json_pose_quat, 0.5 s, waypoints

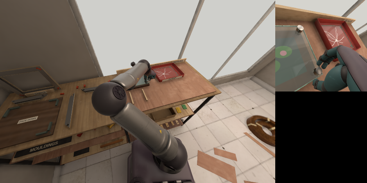R 581 38 71, -3 1 -100, 79 -62 -3, 33, tips 14 23 124, 24 72 126, 6 71 125, -10 41 63, -22 40 56. Base. Camera 18 152 609, 64 -3 -77, -5 -100 0
{"arm": {"position": [0.581, 0.038, 0.071], "rotation": [0.010, -0.899, -0.437, 0.010], "gripper": 0.033, "thumb": [0.014, 0.023, 0.124], "index": [0.024, 0.072, 0.126], "middle": [0.006, 0.071, 0.125], "ring": [-0.010, 0.041, 0.063], "little": [-0.022, 0.040, 0.056]}, "base": [0.000, 0.000, 0.000]}

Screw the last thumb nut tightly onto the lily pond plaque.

{"arm": {"position": [0.580, 0.038, 0.073], "rotation": [0.002, -0.586, -0.810, 0.002], "thumb": [0.015, 0.023, 0.124], "index": [0.024, 0.071, 0.126], "ring": [-0.010, 0.041, 0.066], "little": [-0.021, 0.039, 0.059]}}
